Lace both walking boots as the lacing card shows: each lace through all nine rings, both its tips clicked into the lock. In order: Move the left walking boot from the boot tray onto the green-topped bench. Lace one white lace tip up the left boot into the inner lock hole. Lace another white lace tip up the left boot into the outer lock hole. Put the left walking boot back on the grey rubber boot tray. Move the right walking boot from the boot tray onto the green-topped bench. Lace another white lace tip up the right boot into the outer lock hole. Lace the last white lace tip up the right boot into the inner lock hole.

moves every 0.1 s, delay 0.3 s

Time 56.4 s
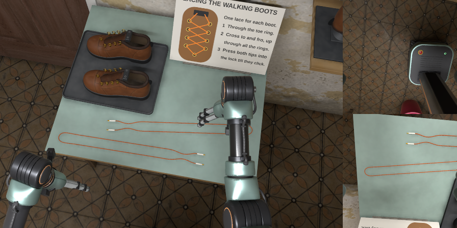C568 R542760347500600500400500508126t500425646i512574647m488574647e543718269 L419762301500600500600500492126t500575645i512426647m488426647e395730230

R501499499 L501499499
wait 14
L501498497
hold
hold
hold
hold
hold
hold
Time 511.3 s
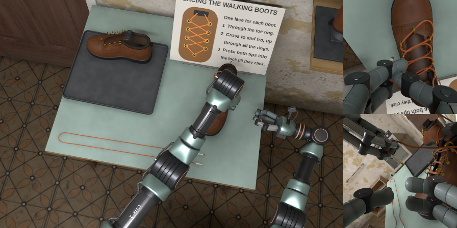C568 R577802366406500535526567569011t500485629i512513630m488513630e595806275 L552793378513598517419500559000t500497642i512501646m488503644e499771312

hold
hold
hold
hold
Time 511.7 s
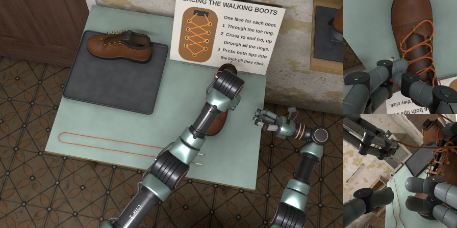C568 R577802366406500535526567569011t500485629i512513630m488513630e595806275 L552793378513598517419500559000t500497642i512501646m488503644e499771312

hold
hold
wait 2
R498499498
R496499498501502500500
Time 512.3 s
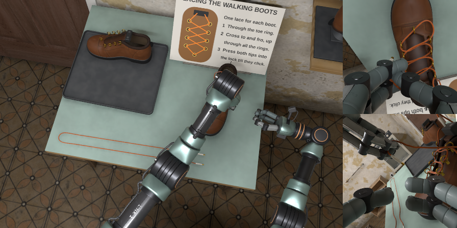C568 R577802366406500535526567569011t500485629i512513630m488513630e595806275 L552793378513598517419500559000t500497642i512501646m488503644e499771312

R493500499502504500500
R490501499503505501500
R487501499504506501500
R486501499504507501500
R487500499504507501500
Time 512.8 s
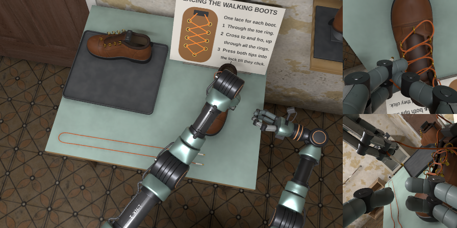C568 R575803367408499539529566570011t500485629i512513630m488513630e593812272 L552793378513598517419500559000t500497642i512501646m488503644e499771312

R487500499504507502500
R486501500504507502500
R486501500505507501500
R489500499504506501500
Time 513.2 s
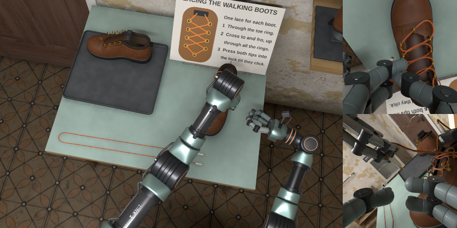C568 R571803367412496547535563570011t500485629i512514630m488513630e590820268 L552793378513598517419500559000t500497642i512501646m488503644e499771312

R491500499503505501500
R494500499
R496499499501501500500
R498499499
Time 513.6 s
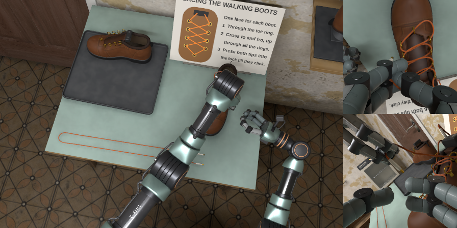C568 R566804368417492555540559570011t500485629i512514630m488513630e586828264 L552793378513598517419500559000t500497642i512501646m488503644e499771312

hold
hold
hold
R498498500
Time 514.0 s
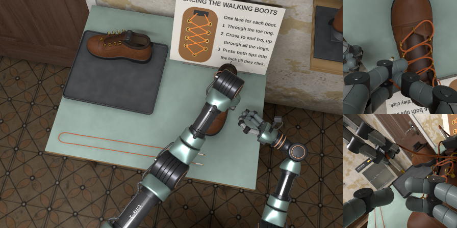C568 R565804368418491556541558570011t500485629i512514630m488513630e584829263 L552793378513598517419500559000t500497642i512501646m488503644e499771312

R496498501
R492498504
R488498506
R486497507
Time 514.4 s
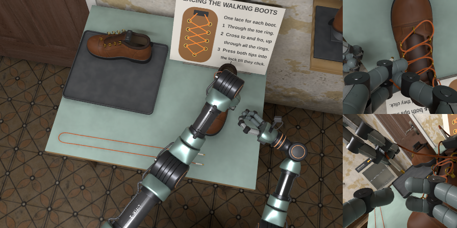C568 R565804368418491556541558570011t500485629i512514630m488513630e584829263 L552793378513598518419500559000t500497642i512501646m488503644e499771312

R486497507
R487497506
R489498505
R493499503
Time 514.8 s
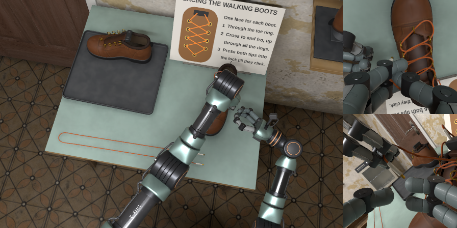C568 R560803371418491556541558570011t500485629i512514630m488513630e581828266 L552793378513598517419500559000t500497642i512501646m488503644e499771312

R496499501
hold
hold
hold
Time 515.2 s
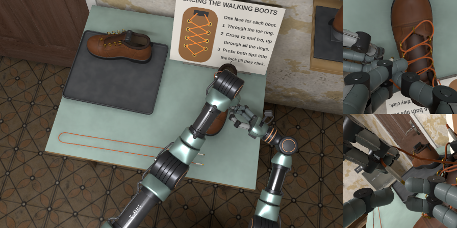C568 R557803373418491556541559570011t500485629i512514630m488513630e579827268 L552793378513598517419500559000t500497642i512501646m488503644e499771312

hold
hold
R500499499
hold
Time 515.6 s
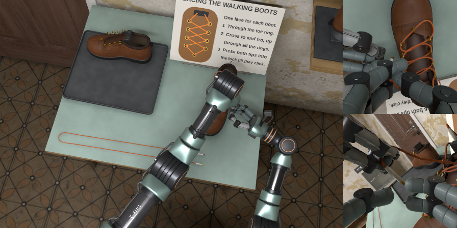C568 R557803373418491556541558570011t500485629i512514630m488513630e579827268 L552793378513598517419500559000t500497642i512501646m488503644e499771312

hold
hold
hold
hold
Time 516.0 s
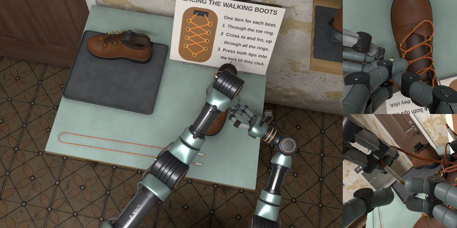C568 R557803373418491556541558570011t500485629i512514630m488513630e579827268 L552793378513598517419500559000t500497642i512501646m488503644e499771312

hold
hold
hold
hold
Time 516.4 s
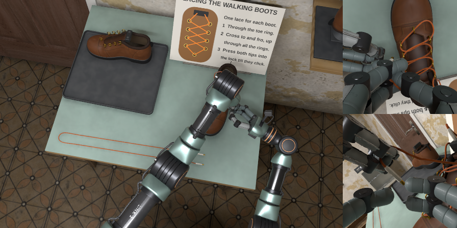C568 R557803373418491556541558570011t500485629i512514630m488513630e579827268 L552793378513598517419500559000t500497642i512501646m488503644e499771312

hold
R497498500499501501500
R495498502498501501500
R493498503498500501500
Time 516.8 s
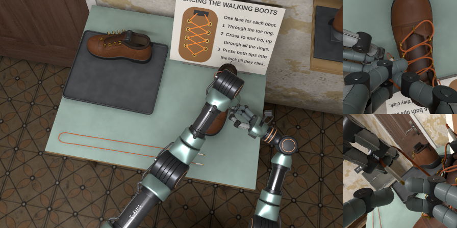C568 R557803373418491556541558570011t500485629i512514630m488513630e579827268 L552793378513598517419500559000t500497642i512501646m488503644e499771312

R492498504498500501500
R492498504498500501500
R493498503 Lt500481487
R495498501
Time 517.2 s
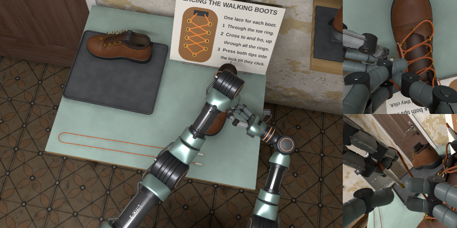C568 R555803375418491557540561568011t500485629i512514630m488513630e577827268 L552793378513598517419500559000t500497642i512501646m488503644e499771312

hold
hold
R499499499t500504500i500496500m500496500
Rt500505500i500495500m500495500
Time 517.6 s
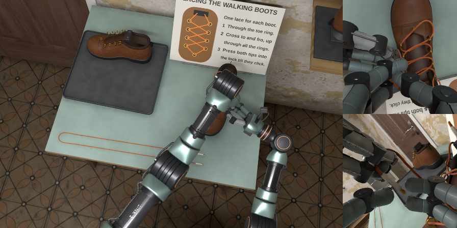C568 R553803376418491557540562567011t500485629i512514630m488513630e576826269 L552793378513598517419500559000t500497642i512501646m488503644e499771312

Ri500495500
Rt500504500i500495500m500495500
Rt500504500i500495500m500495500
Ri500496500
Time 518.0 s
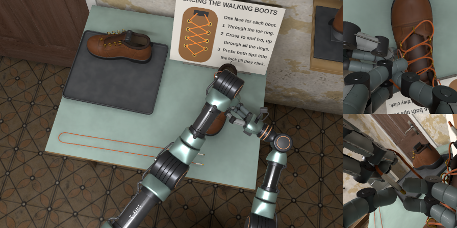C568 R553803376418491557540562567003t500489629i512509630m488509630e576826269 L552793378513598517419500559000t500497642i512501646m488503644e499771312

Rt500499500i500500499m500500499
Rt500501498i500499498m500500499
Rt500503497i500497497m500499498
Rm500498499
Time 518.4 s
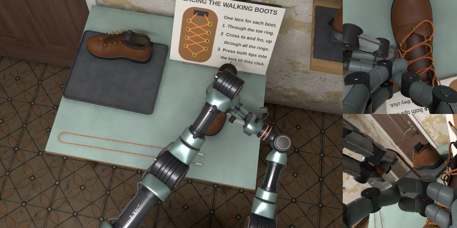C568 R553803376418491557540562567000t500492630i512506631m488505630e576826269 L552793378513598517419500559000t500497642i512501646m488503644e499771312

Rm500498499
Rt500502499i500497499m500499500
Rt500501500
hold
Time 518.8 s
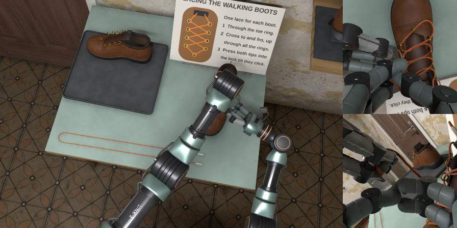C568 R553803376418491557540562567000t500493628i512506630m488504629e576826269 L552793378513598517419500559000t500497642i512501646m488504644e499771312

hold
hold
hold
hold
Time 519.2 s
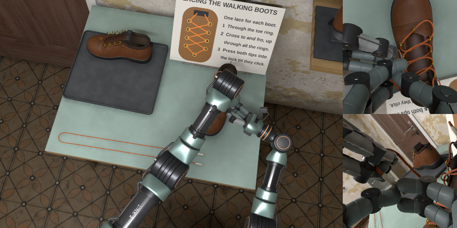C568 R553803376418491557540562567000t500492629i512506630m488504629e576826269 L552793378513598517419500559000t500497642i512501646m488504644e499771312

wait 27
Lt500486490i500516490m500511493
Lt500500498i500502496m500498499
Lt500514503i500489500m500485502
Lt500517504i500486501m500483503
hold
hold
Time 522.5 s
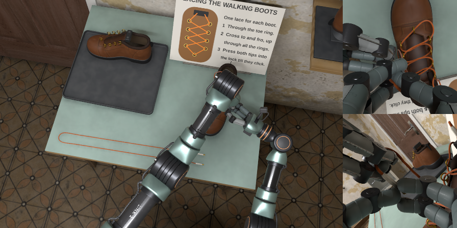C568 R553803376418491557540562567000t500492629i512506630m488504629e576826269 L552793378513598517419500559000t500498641i512500646m488503644e499771312

hold
hold
L498498498
Rt500502499 L497497498
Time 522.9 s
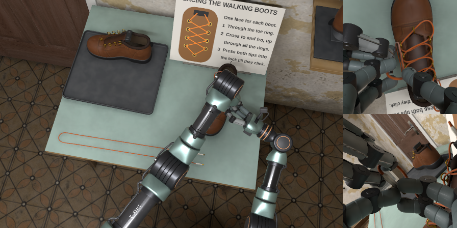C568 R553803376418491557540562567000t500492629i512506630m488504629e576826269 L552793378513598517419500559009t500514645i512487647m488488646e499771312

L495495497
L495494497t500502500i500499500m500498500
L494493498t500510500i500490500m500490500
L494493499t500512500i500488500m500488500
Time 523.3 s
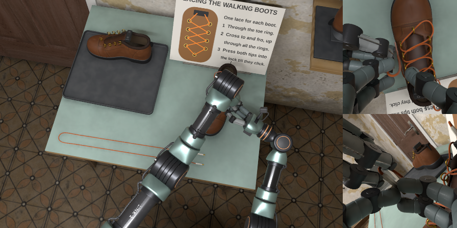C568 R553803376418491557540562567000t500492629i512506630m488504629e576826269 L552793378513598517419500559011t500515645i512486647m488487647e499772312

L493491500
L492491501
L490489501
L489488502
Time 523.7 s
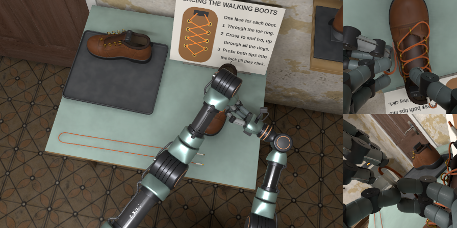C568 R553803376418491557540562567000t500492629i512506630m488504629e576826269 L549790377513598518419500559030t500524645i512477647m488477647e498771313

L489488502
L490489502
L492492501
L495495500
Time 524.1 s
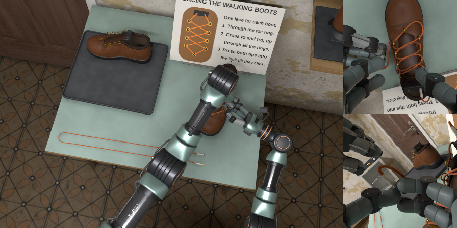C568 R553803376418491557540562567000t500492629i512506630m488504629e576826269 L546786379513598518419500559036t500527645i512474647m488474647e496768314

hold
L499499499
hold
hold
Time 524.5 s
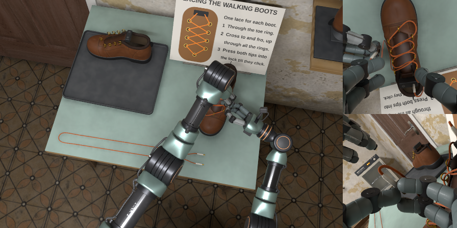C568 R553803376418491557540562567000t500492629i512506630m488504629e576826269 L544783380513598517419500559036t500527645i512474647m488474647e495767315

L496496501500501499500
L494492504500500498500
R500499499499501499500 L491488508499498496500
R502498500498501497500 L491487510497494493500
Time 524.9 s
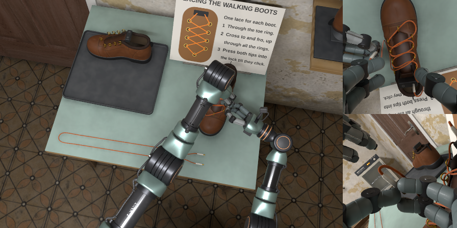C568 R553803376418491557540562567000t500492629i512506630m488504629e576826269 L544783380513598517420501559036t500527645i512474647m488474647e494766315

R508496500495502493500 L493489508493487488500
R512494501491503487500 L497493503490480484500
R515494501486505481500 L501497500488474482500
R517492502484506478500 L503500499486471480500
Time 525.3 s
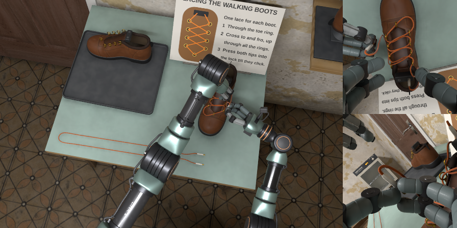C568 R553803376419493558542562566000t500492629i512506630m488504629e576826269 L541780384518597516418506557036t500527645i512474647m488474647e491760316

R517492501482507476500 L504499498485470479500
R515491500482507476500 L504500497485470480500
R512491500483506477500 L505500496485471480500
R510492499485505479500 L505500496485471480500
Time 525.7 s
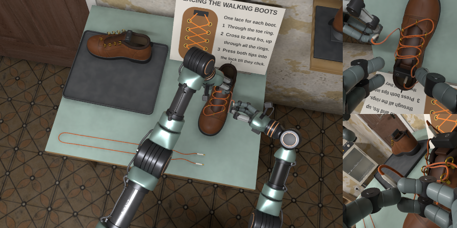C568 R559801377424522561560562551000t500492629i512506630m488504629e580821273 L542778385537592508409535523036t500527645i512474647m488474647e486763320

R507493499488504484500 L505501497486471480500
R504495499492503490500 L506502497486472481500
R502498499496502495500 L509505496489478485500
L513509496492485489500
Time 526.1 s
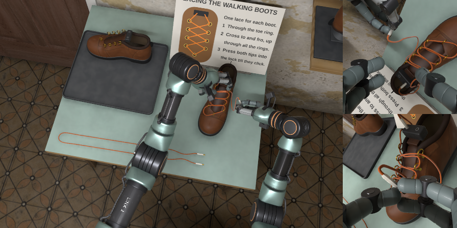C568 R566799377442559557581550530000t500492629i512506630m488504629e579808280 L545778384558581509423558475036t500527645i512474647m488474647e483779322

L518515495496492494500
L519518496
L518517497
L516514497500500500500
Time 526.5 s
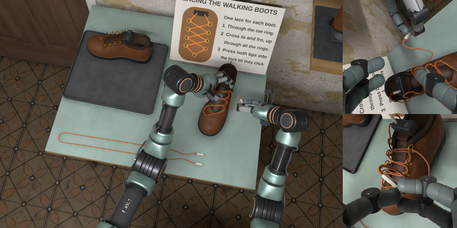C568 R567799377450568553586545524000t500492629i512506630m488504629e577803283 L550781383571569517451565442036t500527645i512474647m488474647e484795319

L513513497
L512511498
L510509499
L508508499
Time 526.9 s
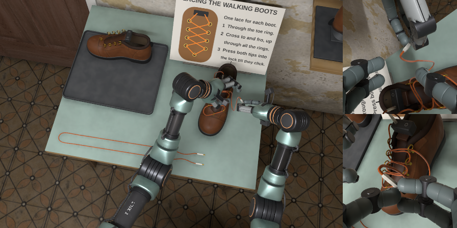C568 R567799377450568553586545524000t500492629i512506630m488504629e577803283 L557788382571568518452565441036t500527645i512474647m488474647e488798316

L505505498
L502502499
hold
L499499499
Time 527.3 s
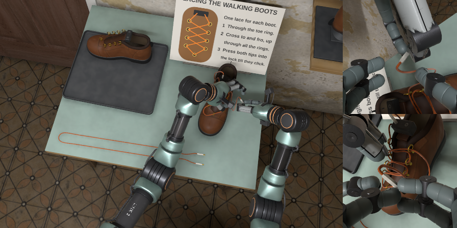C568 R567799377450568553586545524000t500492629i512506630m488504629e577803283 L561792381571568518452565441036t500527645i512474647m488474647e490799314

hold
hold
hold
hold
L500498499
